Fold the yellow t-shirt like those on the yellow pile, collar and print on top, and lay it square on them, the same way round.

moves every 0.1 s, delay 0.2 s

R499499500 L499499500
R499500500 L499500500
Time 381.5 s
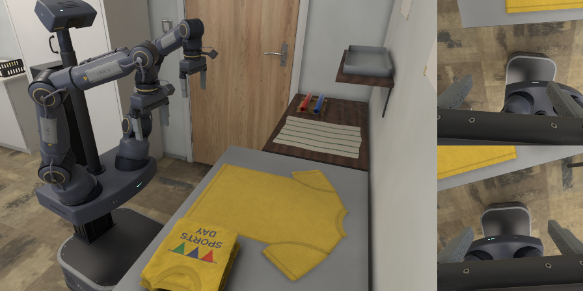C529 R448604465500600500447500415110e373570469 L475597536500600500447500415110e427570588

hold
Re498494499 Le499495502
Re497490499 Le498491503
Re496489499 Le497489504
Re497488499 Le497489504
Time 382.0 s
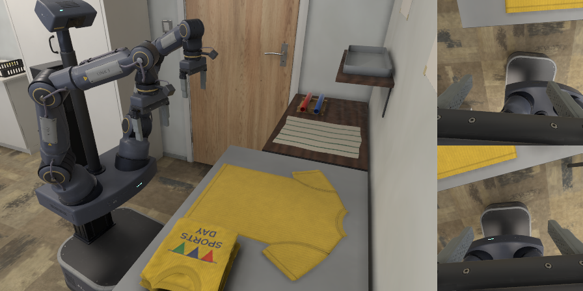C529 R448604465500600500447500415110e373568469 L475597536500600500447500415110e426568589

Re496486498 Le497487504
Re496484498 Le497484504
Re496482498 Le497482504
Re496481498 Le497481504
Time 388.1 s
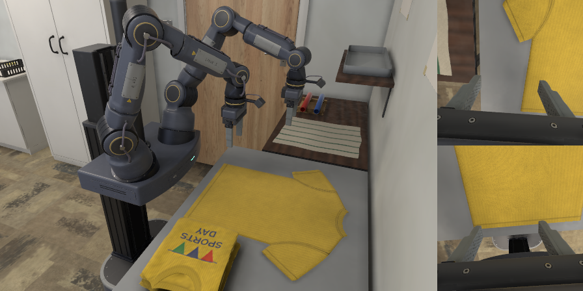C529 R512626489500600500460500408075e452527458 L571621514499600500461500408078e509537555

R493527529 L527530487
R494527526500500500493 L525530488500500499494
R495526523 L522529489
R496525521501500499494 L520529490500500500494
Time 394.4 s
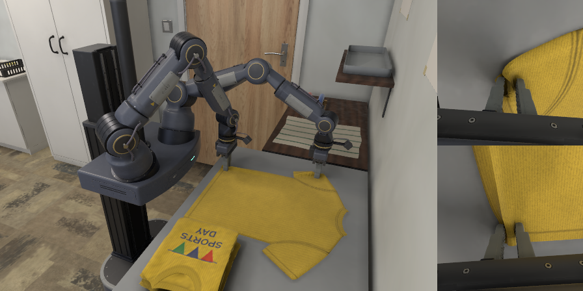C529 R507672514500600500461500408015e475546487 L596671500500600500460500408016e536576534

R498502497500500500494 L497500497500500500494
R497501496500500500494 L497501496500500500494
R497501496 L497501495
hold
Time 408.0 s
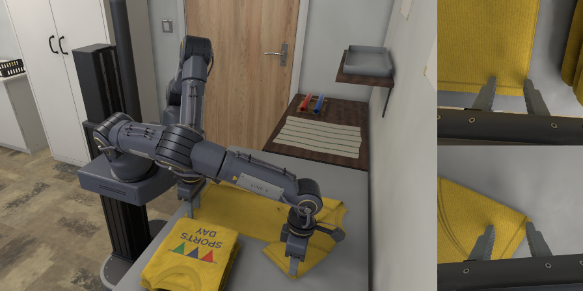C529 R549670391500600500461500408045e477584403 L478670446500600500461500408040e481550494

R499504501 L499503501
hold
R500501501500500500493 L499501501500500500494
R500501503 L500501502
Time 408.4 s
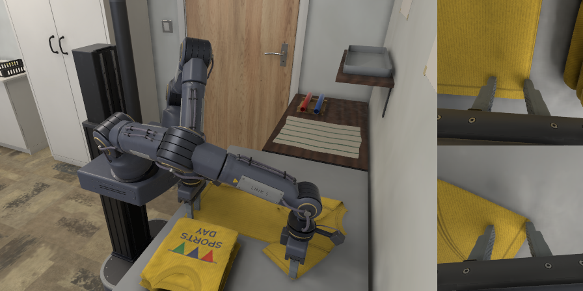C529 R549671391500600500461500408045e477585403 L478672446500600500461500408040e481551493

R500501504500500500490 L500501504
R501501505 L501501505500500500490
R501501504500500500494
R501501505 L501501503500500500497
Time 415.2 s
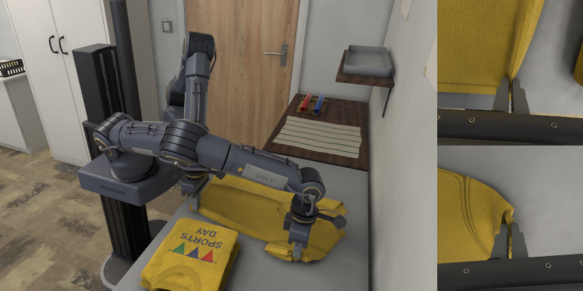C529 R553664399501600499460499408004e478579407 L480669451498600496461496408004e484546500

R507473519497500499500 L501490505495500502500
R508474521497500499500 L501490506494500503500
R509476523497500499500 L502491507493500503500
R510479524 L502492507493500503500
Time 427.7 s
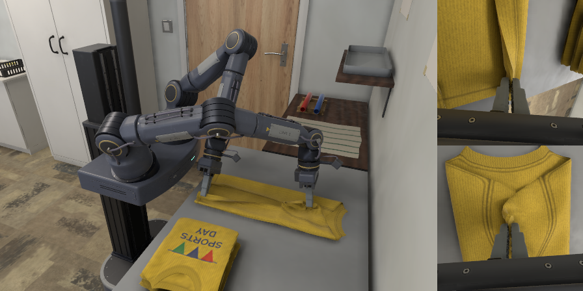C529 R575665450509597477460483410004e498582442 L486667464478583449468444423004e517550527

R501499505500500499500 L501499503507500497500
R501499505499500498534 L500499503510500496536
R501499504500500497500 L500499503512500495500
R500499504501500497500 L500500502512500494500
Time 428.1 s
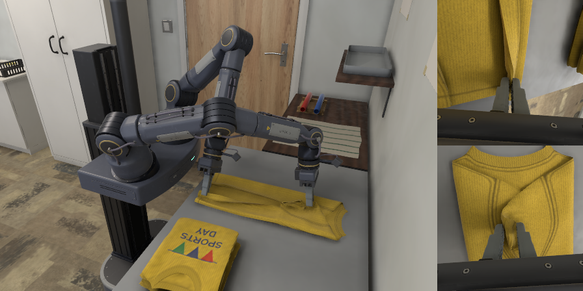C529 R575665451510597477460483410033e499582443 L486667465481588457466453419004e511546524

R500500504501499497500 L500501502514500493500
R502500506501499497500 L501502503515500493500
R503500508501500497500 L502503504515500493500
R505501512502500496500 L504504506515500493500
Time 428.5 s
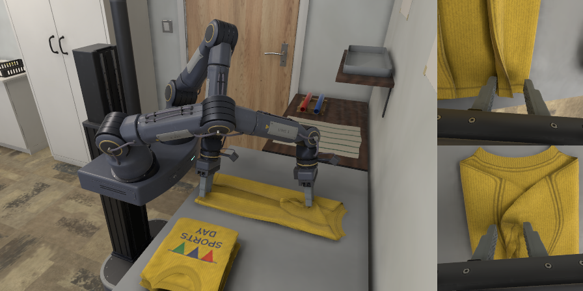C529 R576666453515596478460486410038e498581443 L487667466490596476462474411040e497541515

R505502515503499495500 L505503508513500494500
R506502517504499494500 L506502510511500495500
R507501518504499493500 L507502513508500497500e497502495
R507500517504499493500 L508502515505500498500e502501500
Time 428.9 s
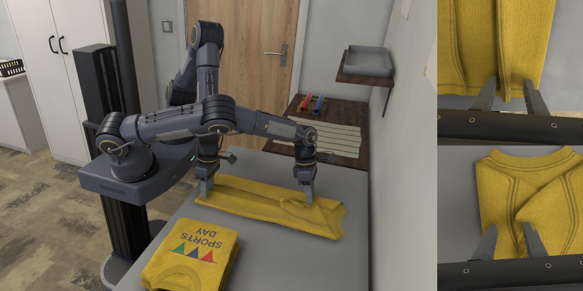C529 R579667460523596483460493409038e498580444 L489669470499600497461497408040e488541508

R506499516504499495500 L508501517e505499505
R506497516504499497500 L507499517501500499500e506497508
R504491514504499498500 L507498517e506496510
R501484512503499499503 L507497517500501500500
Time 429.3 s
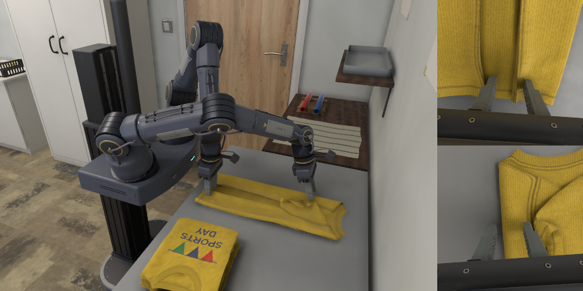C529 R582666467529595489461501408038e498580445 L493669477500600500461500408040e489540510

R496474508502497501500 L507496519500503500500
R489468504502494503500e492486488 L508494520500506500500
R480464494501489505500 L508489520500511500500
R472466485499485507500 L508483521500515500500
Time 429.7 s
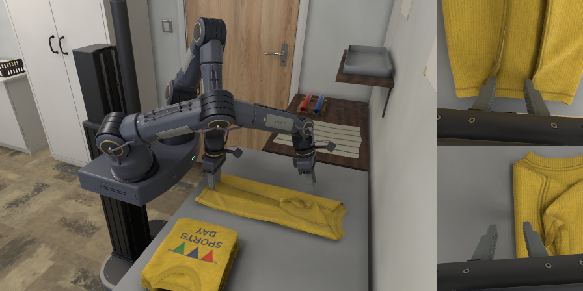C529 R580657470528596493465504406041e496575443 L496668484500600500457500410040e492538516

R465470480499484507500 L508478521500517499500
R462477477499484507500 L509475521500518499500
R462484476499483507500 L507477518501518500500
R465490479499483506500 L506482515501517500500
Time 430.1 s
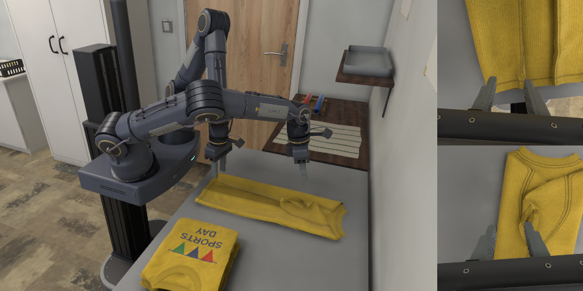C529 R567644461520598497487500401041e487565431 L500659493501600499436500423040e494532531

R477495486499489503500 L503490509500511500500
hold
R499500499
hold
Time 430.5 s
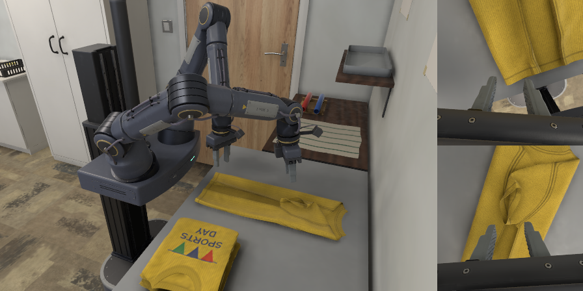C529 R557642456516599499503499400041e481561424 L501654497500600500424500435040e495530539

L499499500
hold
R500501498500499500497 L499499500500502500500
R503505493499497500500 L499500500500504500500
R505510487498496500500 L499500500500506500500
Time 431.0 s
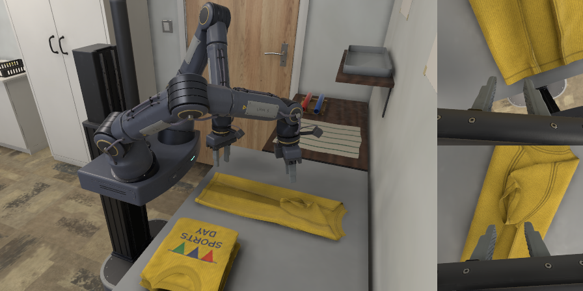C529 R557642455515599499504499400041e481561424 L501654497500600500424500435040e495530539

R507515483497494500500 L499500501500508500500
R508519482497492499489e506517492 L498500501500510500500
R509522482497490499500 L498501501500511500500
R509525485496490499494 L498501501500512500500
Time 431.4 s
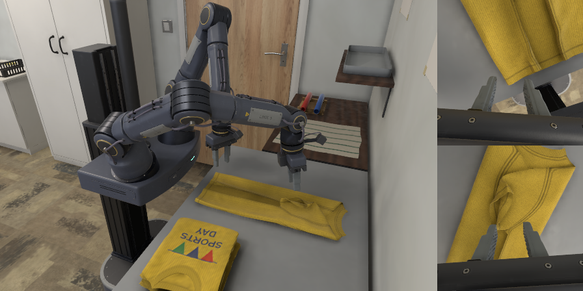C529 R561648448516599497513495401027e483566422 L501654497500600500417500445040e496530540

R509527488495490499500 L498501501500513500500
R508526493496490499496 L498501501500515500500
R507524496497491499500 L498501501500515500500
R506522499497493499497 L498500501500516500500
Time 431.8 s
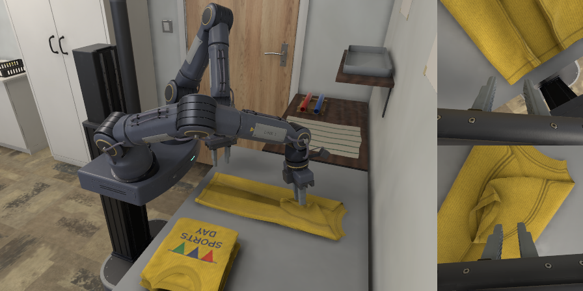C529 R565660443517598494528489404017e486573421 L501655497500600500408500462040e498531540

R504517501497495499500 L498500501500516500500
R504511504498496499500 L498501501500516500500
R505506507 L498501501500516500500
R506502510 L499501501500516500500
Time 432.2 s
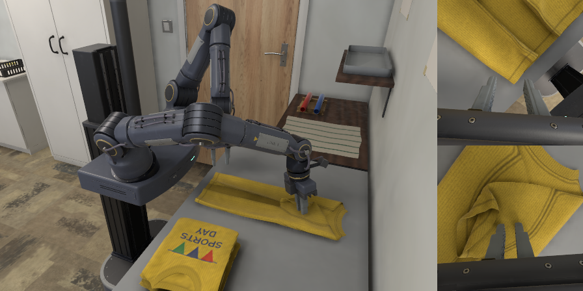C529 R568668444519598492536485408014e489578423 L500656497500600500401500488040e500532541

R506501513 L498501501500516499500
R507499515 L498501501500515499500
R507499516500500498500 L498500500500515500500
R507500517499500498500e506505510 L498500501500514500500
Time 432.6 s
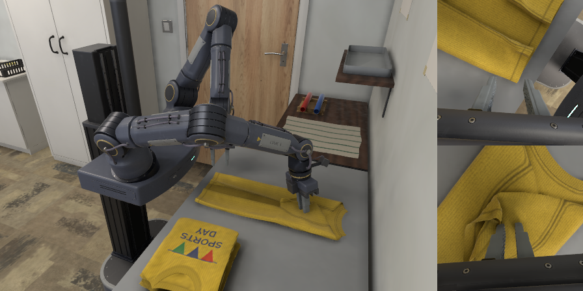C529 R571669448519598492536485408014e492580427 L500656498501600500400501509040e501533541

R508500517499500498500 L499501501500513500500
R508499517499500497500 L499501500500512500500
R508499517499500497500 L498500500500510500500
R507499517 L498500501500509500500
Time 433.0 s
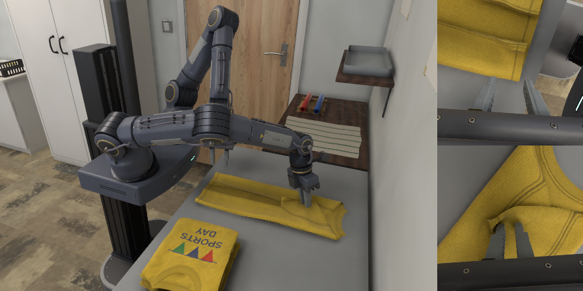C529 R574669456523597490535482408014e495581432 L499657498500600500405500530040e503534542

R507498516 L499500501500508500500
R506496514 L499500500500505500500
R505492513
R502484510500499500504
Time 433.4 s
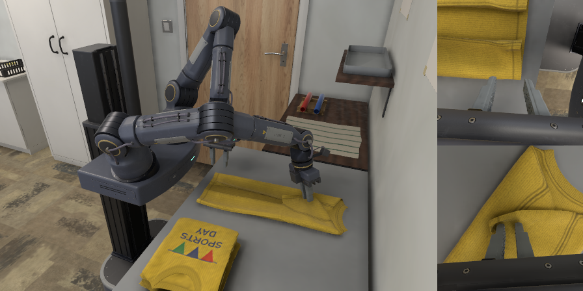C529 R577668462523597490535482408014e497583437 L499657498500600500408500539040e504534542

R497475507499496501500
R487468501499493503510
R476467495499490504500e486478482
R466468489500489505510
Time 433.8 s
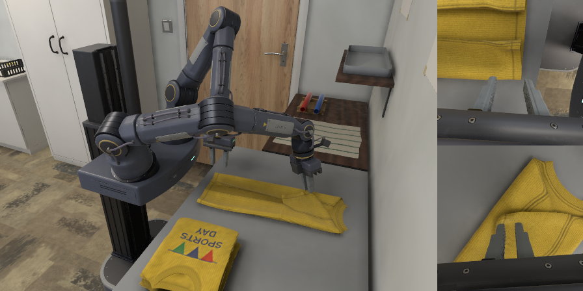C529 R575657465521597491543482411024e496577438 L499657498500600500408500539040e504534542

R459473485500488506500
R458479485500487506505
R460487486500489505500
R470493489500492504500
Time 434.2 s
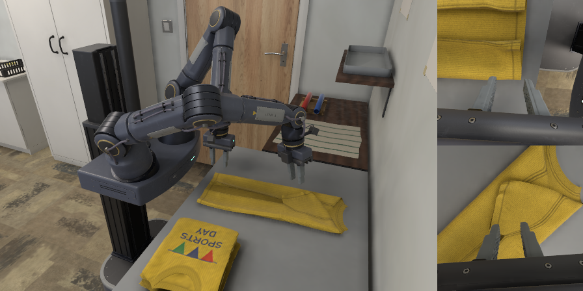C529 R560647460516598493557485419035e486566426 L499657498500600500408500539040e504534542

R485497495
hold
hold
hold
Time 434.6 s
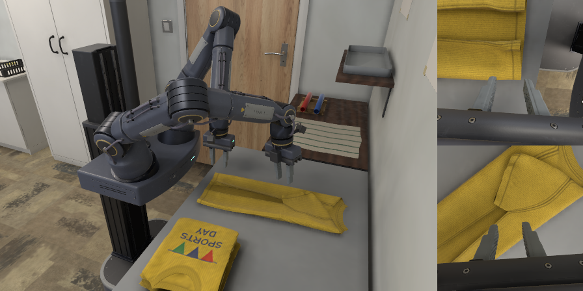C529 R553645457513599495563487424035e481562422 L499657498500600500408500539040e504534542

R488499501500499501500 L499500500
R476499502500497501500 L499501500
R467499502500496501500 L499501499
R462499502500495501500e480489487 L499501499
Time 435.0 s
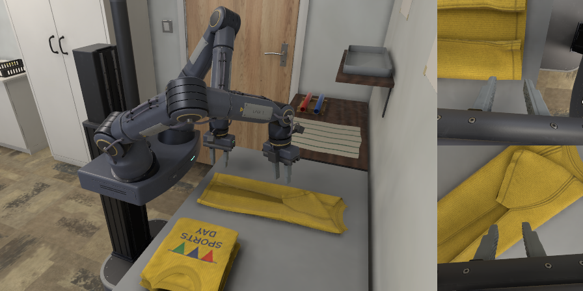C529 R546645457513599495566488426035e478560421 L499657498500600500408500539040e504534542

R458500502501494502500 L499502499500499500500
R456501502501494502500 L499503499
R455502503500494502500 L499503498
R454504504500493502500 L499504498500499500500
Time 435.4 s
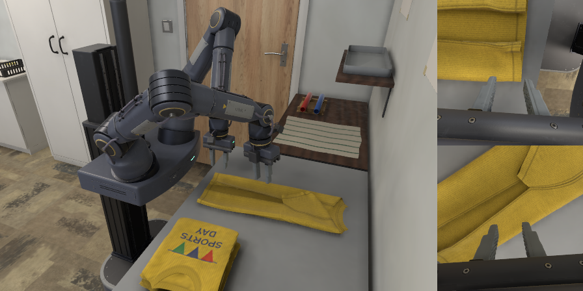C529 R530646457511599496571489431035e468554415 L499658497500600500408500538040e504535541

R454506504500492503500 L499504498
R455507505501491503500e482493493 L499504498500499500500
R460508505501491503500e486496493 L499504498
R462510505500491503500e489497495 L499505498500499500497
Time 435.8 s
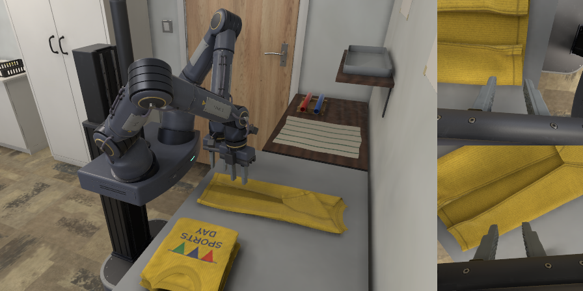C529 R511648459508600498579492439035e459549413 L499660496500600500407500537040e505536538

R466511506500492502500e493498497 L499505498
R471512506501492502500 L499504498499499499500
R475513506500492503500 L498504498499498499500
R480514506500492503500 L498504499
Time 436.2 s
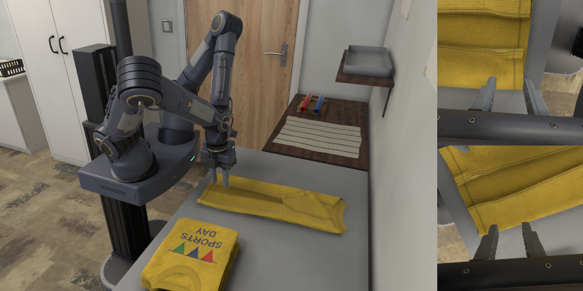C529 R495654461505600499587495451035e456548411 L499662495500600500406501535037e505537535

R485514506500493502500 L499503499
R488514506501493502500 L500503498
R491513506500494502500 L499502499500499500500
R493512505500495501500 L499502499
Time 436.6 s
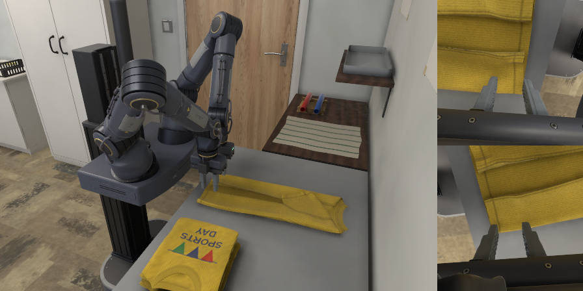C529 R489660463501600500592499461035e459550411 L498664494500600500406501534037e505538533

R496510504500496501500
R497508503500497501500 L499501500
R499505502
R499502501500499500500
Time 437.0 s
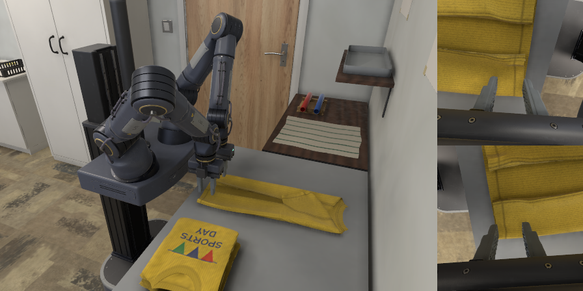C529 R488664464500600500594500466035e464554412 L498665493500600500406500534037e506538532

hold
R499499501
L500500500
R500500501 L500501500
R500502500 L500502500
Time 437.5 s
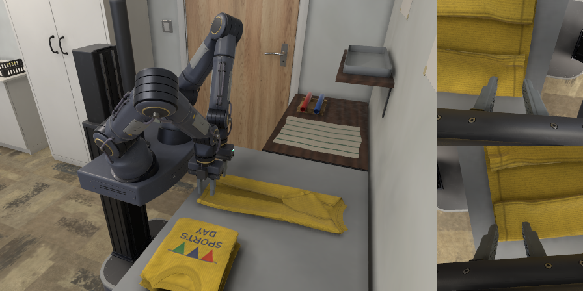C529 R488665465500600500594500467035e464554412 L498665493500600500406500534037e506538532

R500505500 L500504500
R500507500 L500507501
R500508500 L500509501
R500508501 L499509500
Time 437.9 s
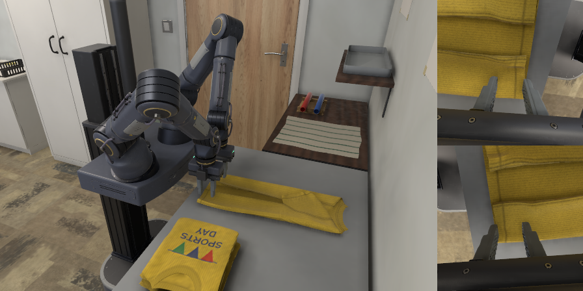C529 R488667465500600500594500467035e466555412 L499667493500600500406500534037e506539530

R500508501 L500508500
R500508500 L500507501
R500506500 L500505500
R499503500 L499503500
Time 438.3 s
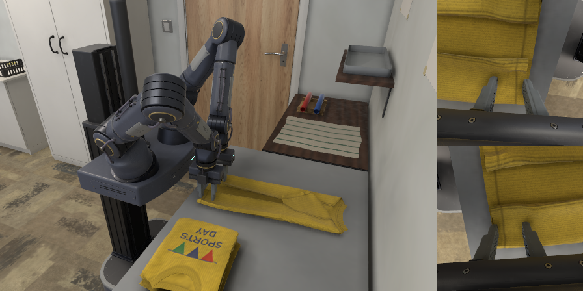C529 R488671465500600500594500467035e469558412 L499671493500600500406500534037e507541526

R499502500 L499502501
R500502500500500500496 L500502501500500500493
R501502500 L501502500
R502502499500500500490 L502502500
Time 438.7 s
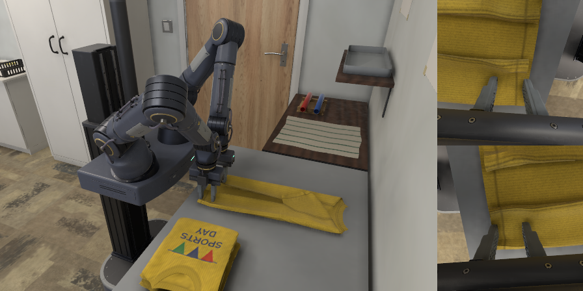C529 R488671465500600500594500467035e469558412 L499671493500600500406500534037e507541525

R502502499500500500490 L503502500500500500490
R502502499 L502502500500500500490
R502502499500500500497 L502502500500500500496
R502502499500500499493 L502502500
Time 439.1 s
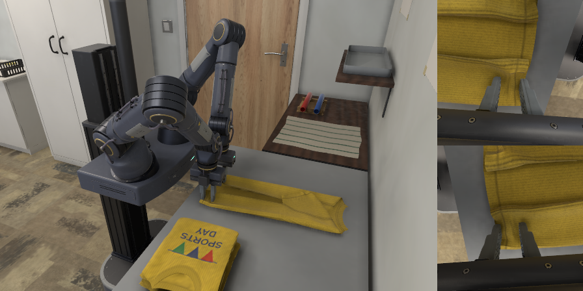C529 R489671464500600500594500467025e469558412 L500671493500600500406500534021e508542526

R502502499 L502502500
R502502499e502505498 L502502500500500500494
R502502499499501500497e502505497 L502502500
R502502499499501500492e502503499 L502502500
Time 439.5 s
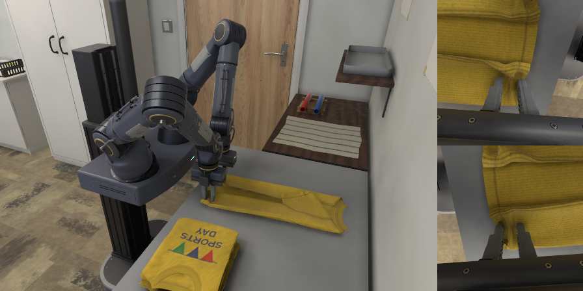C529 R490671464500600500594500467016e469559411 L501671492500600500406500534021e509542526

R502502499500500500500 L503501500500500499490
R502502499500500500494 L503502499
R502501499500500500494 L502502500500499500494
R501502500 L501501500500499500495
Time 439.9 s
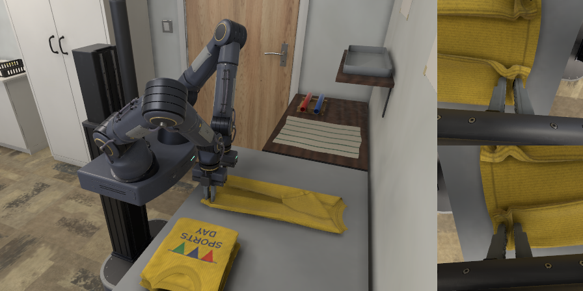C529 R491671463500600500594500466004e469559411 L502671492500600500406500534004e509543526

R501502500 L500501501500500500500
L500502501
hold
hold
hold
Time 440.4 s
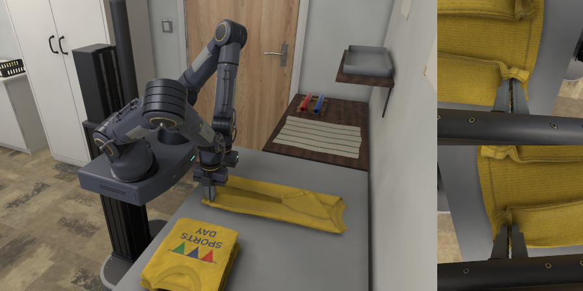C529 R492671463500600500594500466004e469560411 L502671492500600500406500534003e509543527

hold
R502497500 L501497500
R504493499 L503492499
R506488498 L506488498
R508483497 L509483497
R511479496 L511480497
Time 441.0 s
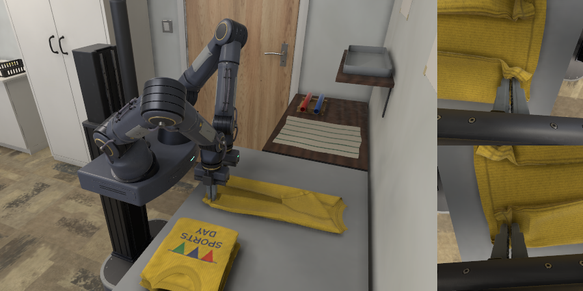C529 R493668463500600500594500466003e467558410 L504668491500600500406500534003e509542530

R513477496 L513477496
R515476495 L515476495
R516477494 L515476494
R516477494 L516477494
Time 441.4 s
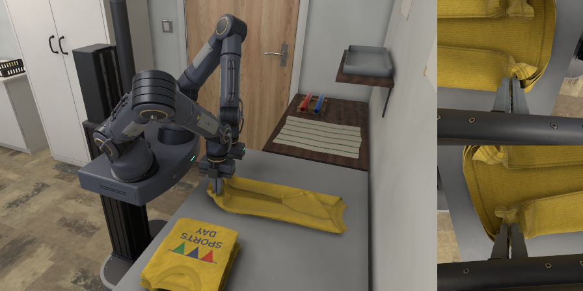C529 R499659461500600500594500466003e462554410 L509659489500600500406500533003e509539538

R515478495500500499500 L515479495
R514480495 L515480495500500499500
R513483496e498500498 L513483496
R511487496 L510487496
